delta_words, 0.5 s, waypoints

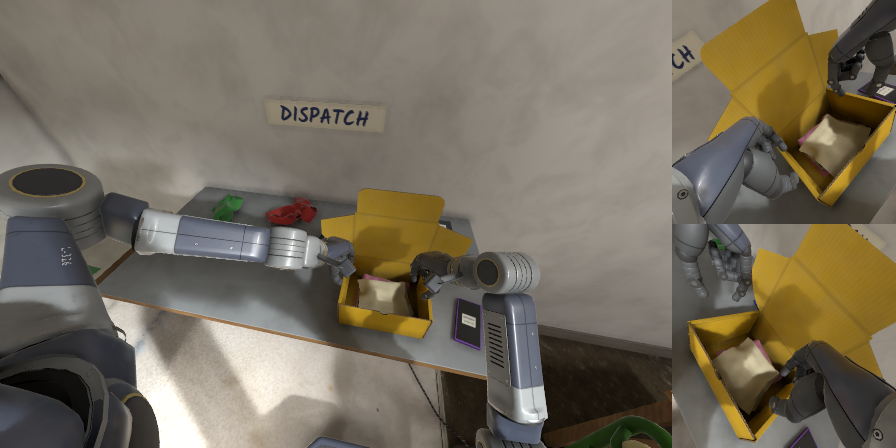R 208 519 343, -8 100 1, -28 -3 96, 21, tips 15 21 124, 15 71 125, 6 43 74, -10 41 66, -21 39 59. L 22 503 372, 18 98 0, -51 10 -86, 22, tips 15 -21 124, 15 -72 125, 6 -43 74, -10 -40 66, -21 -39 60. Base. Head 10 42. Camera 683, 0 67 74, 100 0 0

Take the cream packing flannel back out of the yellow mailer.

R left 24 down 54 away 37 tipnear 2 cw 1 tipright 1 open 1t500500500i500502500m500501500r500499500l500501500 L right 76 down 71 away 25 tipnear 7 cw 1 tipright 1 close 1t499500500i500500500m500500500r500500500l500500500 B500500500
